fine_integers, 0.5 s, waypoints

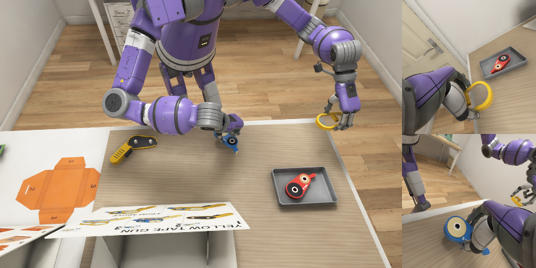R 384 -114 878, 0 0 -100, -10 100 0, 43, tips 15 17 124, 24 76 125, 8 74 125, -10 43 56. L 560 203 947, 0 0 -100, -96 27 0, 52, tips 16 -11 125, 24 -80 125, 7 -77 126, -11 -43 56. Base. Camera 770 -463 1591, -50 31 -81, 53 85 0
38434,-11402,87845,-1494,31344,-20,4316,1483,1690,12440,2391,7610,12538,762,7403,12534,-1026,4286,5626,55976,20254,94685,18995,-25008,72,5249,1587,-1103,12453,2351,-7964,12536,656,-7741,12568,-1069,-4339,5611,0,0,0

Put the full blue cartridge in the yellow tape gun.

31837,-21041,87803,-6697,30678,-50,2869,2068,6750,10279,2153,4852,11737,539,4864,11524,-1022,4247,5647,55964,20252,94702,19001,-25010,57,3749,2177,-6312,10547,2094,-5053,11824,562,-5212,11726,-1068,-4347,5613,-17,-17,-2
